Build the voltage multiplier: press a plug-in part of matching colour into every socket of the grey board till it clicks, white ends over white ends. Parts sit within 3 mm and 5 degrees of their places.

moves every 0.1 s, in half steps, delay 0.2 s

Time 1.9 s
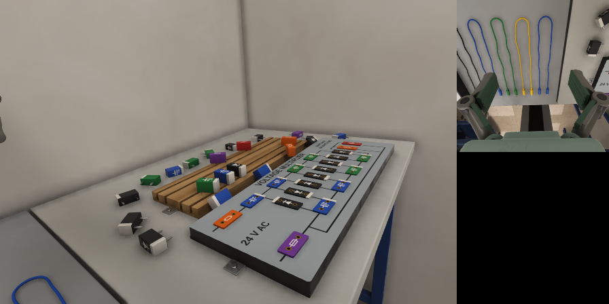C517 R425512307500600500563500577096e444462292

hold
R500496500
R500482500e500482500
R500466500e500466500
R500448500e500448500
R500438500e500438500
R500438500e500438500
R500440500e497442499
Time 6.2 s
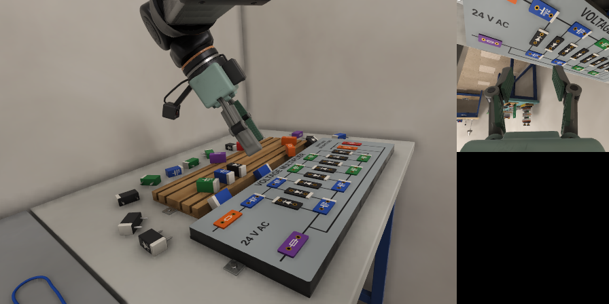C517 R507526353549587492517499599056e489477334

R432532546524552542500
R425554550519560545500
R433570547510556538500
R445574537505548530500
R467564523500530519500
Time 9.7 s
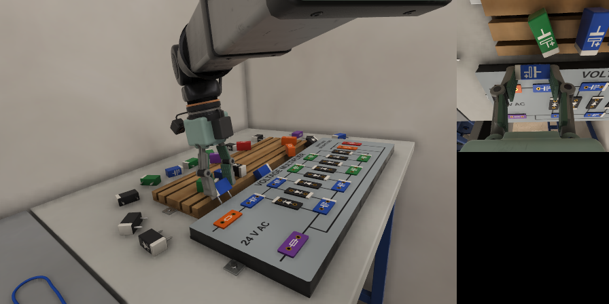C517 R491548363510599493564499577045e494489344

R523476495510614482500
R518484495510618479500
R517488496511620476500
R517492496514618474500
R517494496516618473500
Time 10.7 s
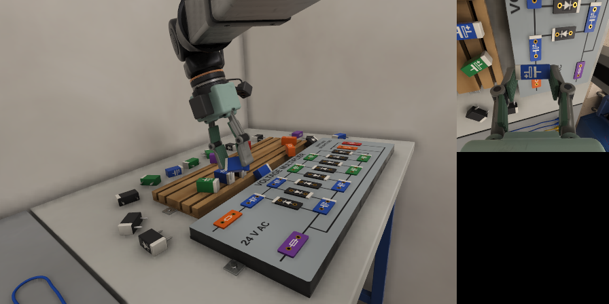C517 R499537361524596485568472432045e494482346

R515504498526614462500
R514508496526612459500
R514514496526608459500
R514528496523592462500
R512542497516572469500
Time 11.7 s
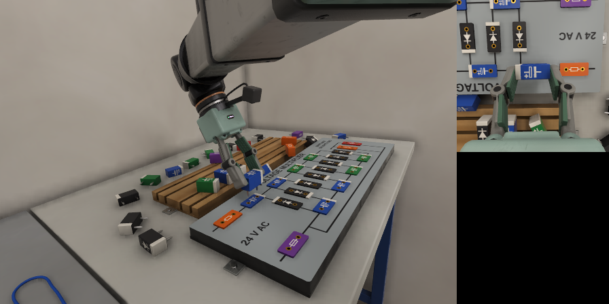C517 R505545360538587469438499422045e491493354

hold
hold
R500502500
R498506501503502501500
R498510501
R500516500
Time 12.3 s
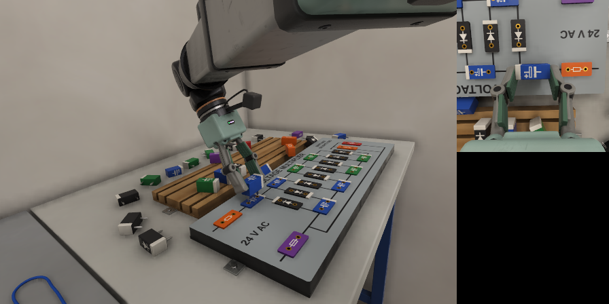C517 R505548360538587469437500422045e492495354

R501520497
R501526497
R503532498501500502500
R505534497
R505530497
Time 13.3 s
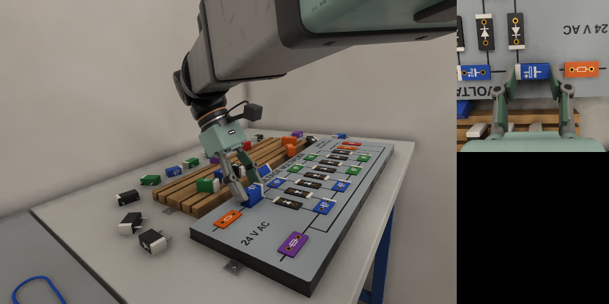C517 R505553360537588470437500422045e492499354

hold
hold
hold
R500498500499500498510
R500498500499500498509
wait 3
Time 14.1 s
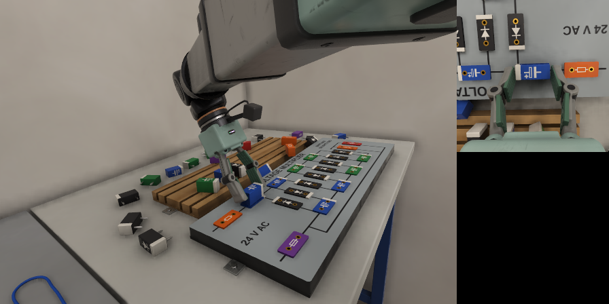C517 R505552360538588470437500422055e491498354

hold
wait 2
R500488500
R499470503501500502500
R497444514507500507500
R496428531514500515476
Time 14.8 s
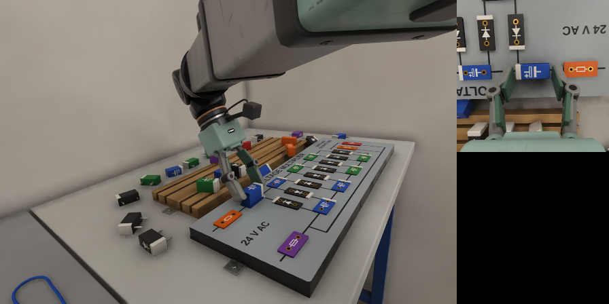C517 R505551360538588470437500423054e491498354

R492426562523500525500
R487436591530500533500
R482454613534500538500
R481472623533498541500
R481496616528498537500
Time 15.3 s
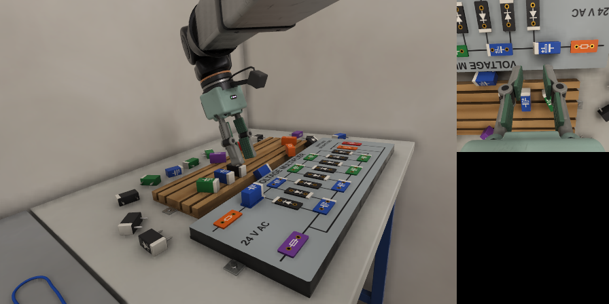C517 R503537372523596484437502423030e496483356

R485516600521500529500
R490530566512500519500
R495532534
R498522511
hold
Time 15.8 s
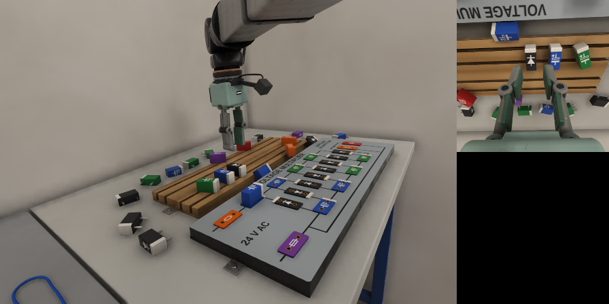C517 R500537392501600499437500423030e504479368

hold
hold
hold
R502518499
R502538499
R503558501
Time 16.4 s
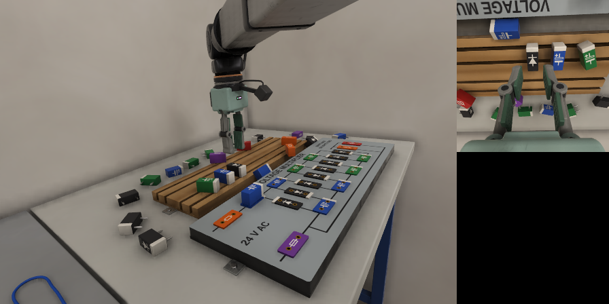C517 R499540394500600500437500422030e505482369

R501564502
R500556500
R500542500
R500522500
R500510500
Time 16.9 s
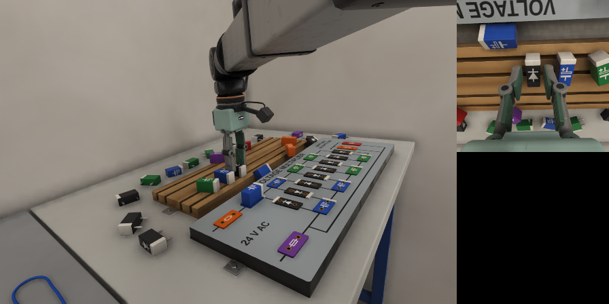C517 R500551394500600500437500422030e505491370

hold
R500502500500500500470
hold
R500500500
hold
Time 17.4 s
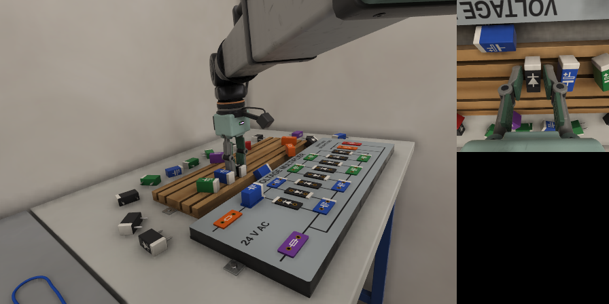C517 R500554394500600500437500422029e505494369

hold
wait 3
R500488500
R502474499
R507448500503500501500
R522430500504500502500
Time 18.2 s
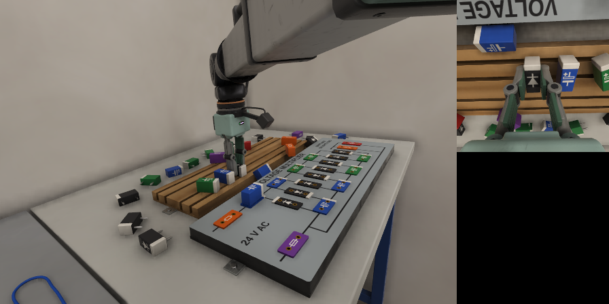C517 R500553394500600500437500422019e505493369

R560424505506500501500
R598434509506500501500
R629452513506500501500
R643470513
R648484513502500499500
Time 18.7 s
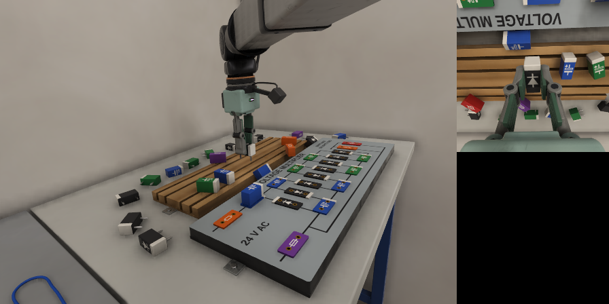C517 R508540394499600503437502422019e513482368

R649494514
R649508514498500497500
R644522515496500498500
R619542512494500499500
R589558510493500500500
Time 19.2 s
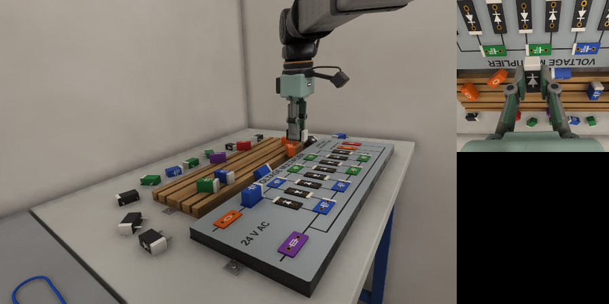C517 R541536397499600504437503422019e541478370

R551558506
R523548502
R504528500499500498500
hold
hold
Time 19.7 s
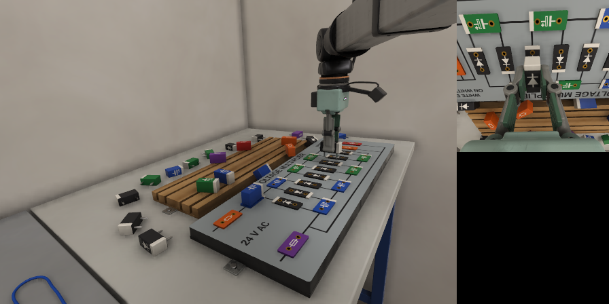C517 R559547399499600500437500422019e557488374

R500500500
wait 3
R500502500
R500508500
R500514500
R500520500
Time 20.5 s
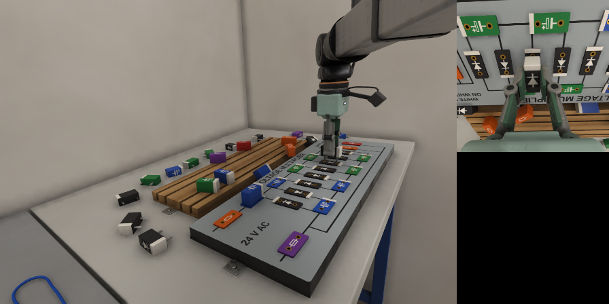C517 R559548399500600500437500422019e557489374

R500524500
R500532500
R500536500
R500532500
R500528500
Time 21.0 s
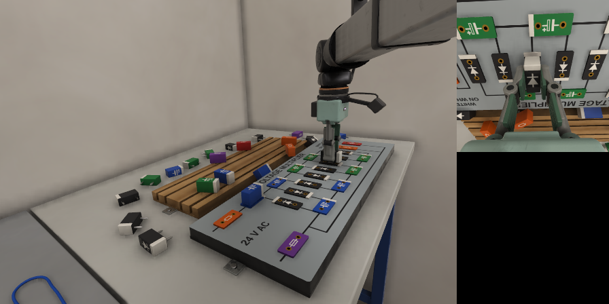C517 R559552399500600500437500423019e557492374

R500510500
R500500500
R500496500
hold
hold
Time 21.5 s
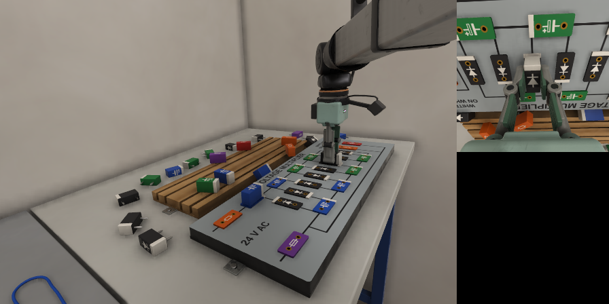C517 R559553399500600500437500423019e557493374

R500496500500500500510
R500496500500500500509
hold
hold
hold
hold
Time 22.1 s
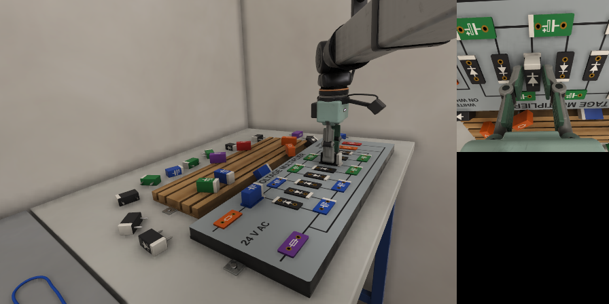C517 R559552399500600500437500423028e557493374

R500486500
R497468502
R482440516503494501500
R460424535504486500503
R432426560506476498503
R411438580506470498503
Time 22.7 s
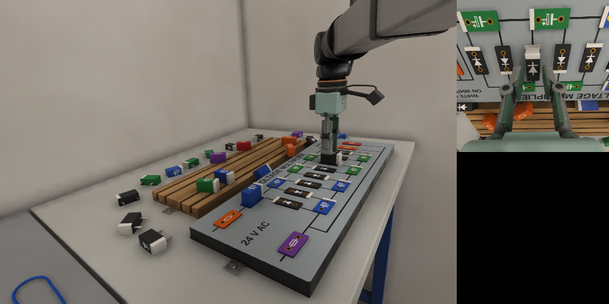C517 R557546401500600501438501421028e556488375

R394454594504466500500
R388466600503464501500
R386476601500464500500
R386484601500464500500
R387494602499464498500
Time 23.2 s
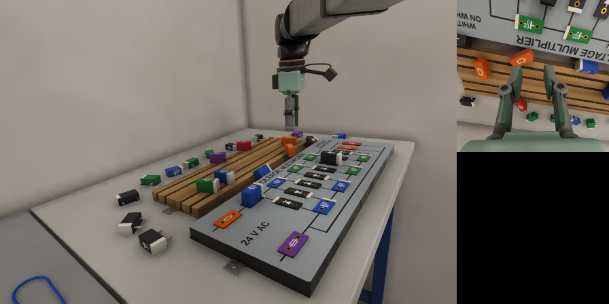C517 R536534419500600504459504409031e539477389

R388502600497464499500
R399518591496468500500
R415530575496474500500
R446536549496484500500
R471536525
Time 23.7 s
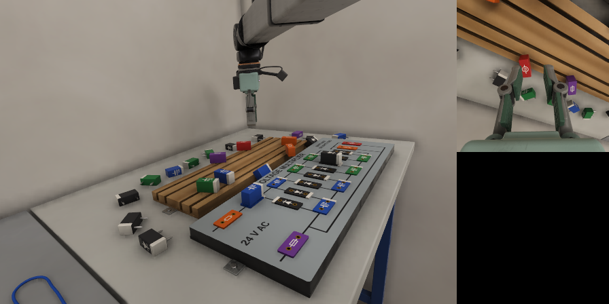C517 R513534440500600502484502401031e517476413

R491524508
R498512501500500500500
hold
hold
hold
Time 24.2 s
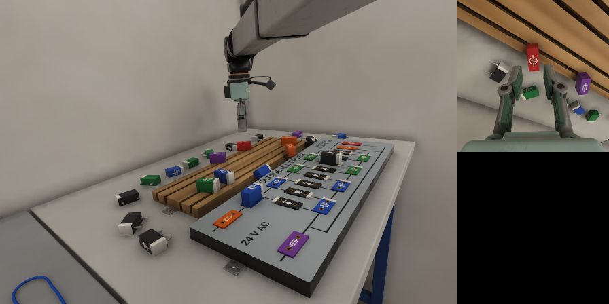C517 R507540445500600500489500401031e511482420

R500516500500496500500
R500536500500494500500
R500558500500494500500
R500566500500496500500
R500558500
R500542500
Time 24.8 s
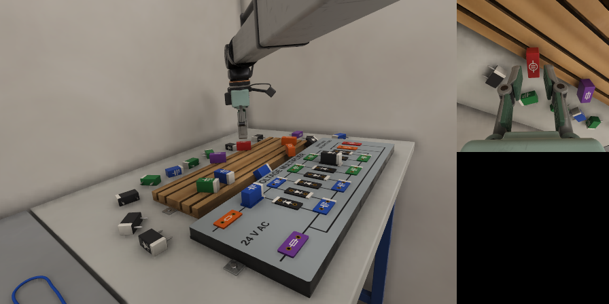C517 R507546445500600500492500400031e511486420

R500524500
hold
R500504500
R500500500500500500469
hold
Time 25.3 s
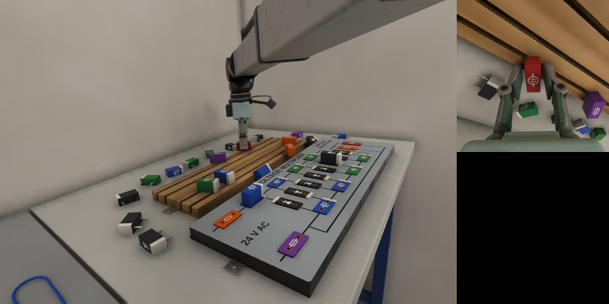C517 R507554445500600500492500400031e511494421

R500500500
hold
hold
hold
R500490500
R502476499
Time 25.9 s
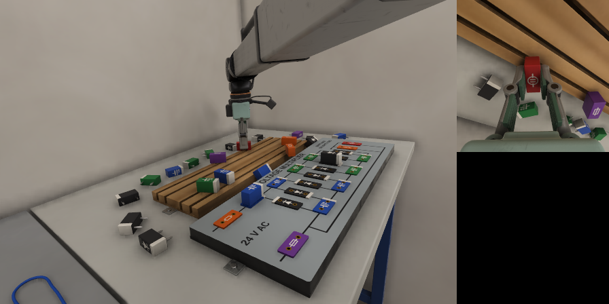C517 R507554445500600500492500400019e511494421

R506450498503500501500
R519432497503502501500
R555430493506508501500
R595438489506514501500
R625456484503522501500
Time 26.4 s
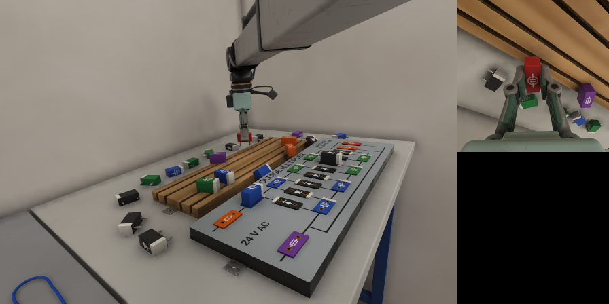C517 R509545445500600502492502400019e512488420

R637468484503526501500
R641478484502530499500
R643486482502532499500
R643492482500532500500
R643496482500534500500
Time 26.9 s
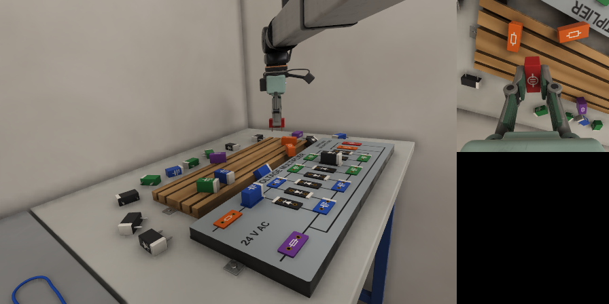C517 R537536442500600504474504404019e535479415

R644502484498534501500
R644506484497534499500
R641516484497534499500
R635526485496532500500
R613542487496526500500
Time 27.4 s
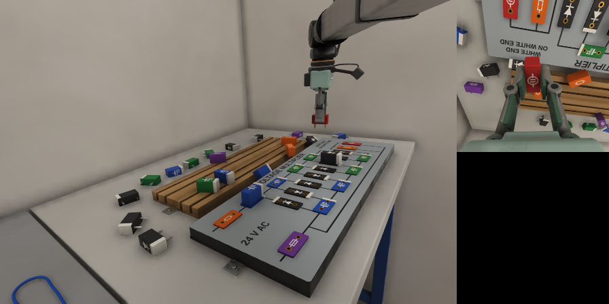C517 R569536438500600504450503413019e563478411

R583556492496518500500
R546554494496510500500
R519542497497504499500
R506524498
hold
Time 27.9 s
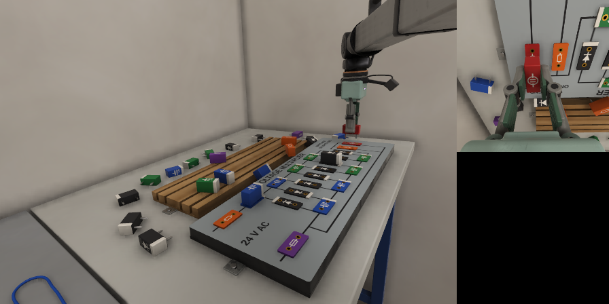C517 R588545436499600501437500422019e583487411

hold
hold
R499502498
R499504498
R499510498
R499514498
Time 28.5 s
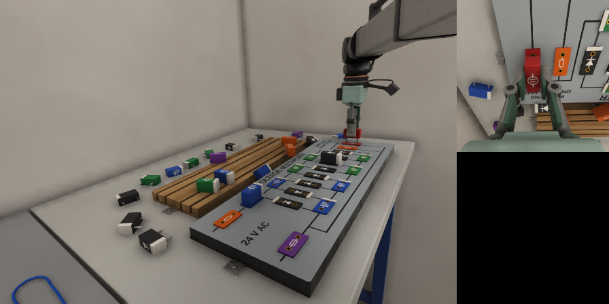C517 R589548435500600500437500422019e584489411

R500520500
R500526500
R500534500
R500540500
R500534500
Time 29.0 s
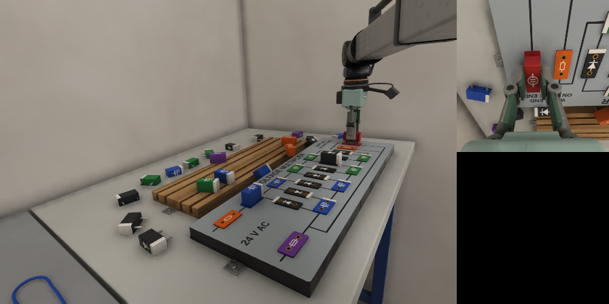C517 R589551435500600500437500423019e584492411

R500530500
R498512501
R498500501
R498498501
hold
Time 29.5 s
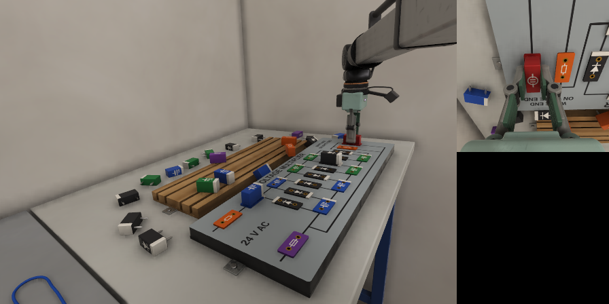C517 R589553435500600501437500423019e584494411

hold
R500498500500500500510
R500498500500500500509
hold
hold
R500500500
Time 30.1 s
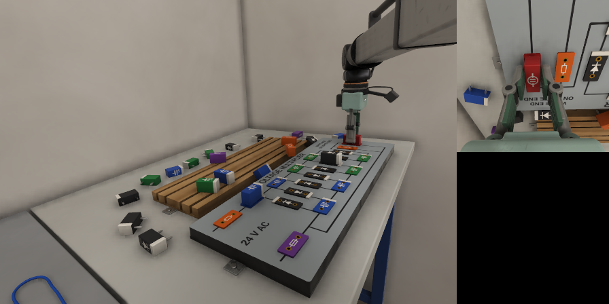C517 R589552435500600501437501423028e584493410

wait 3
R500486500
R497468502
R482442509505500504500
R460426519513500509528
R427428537521500518500
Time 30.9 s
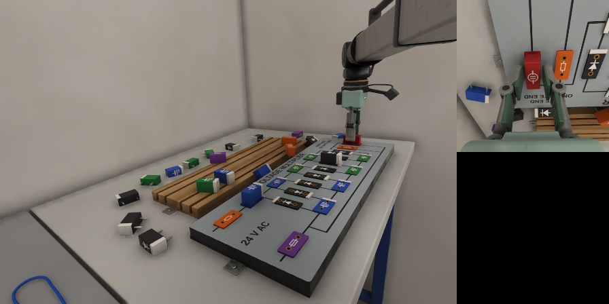C517 R589550435500600501437500423028e584491411

R400446552523500525500
R392478557520500528500
R401504553516500525500
R434522537509500518500
R462528522
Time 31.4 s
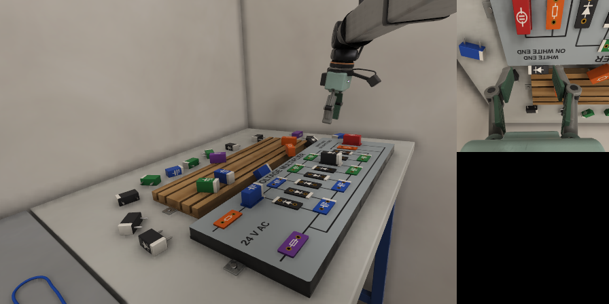C517 R573537443487598514437502423056e576481411

R485522510
hold
hold
hold
R500518500
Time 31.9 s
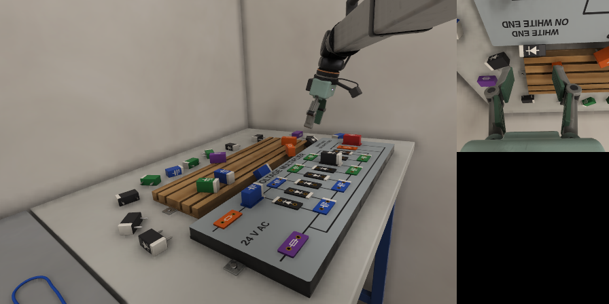C517 R564542449479596517436500423056e572486414

R498536501
R495556503
R494562506
R494554506
R495542503500502500500
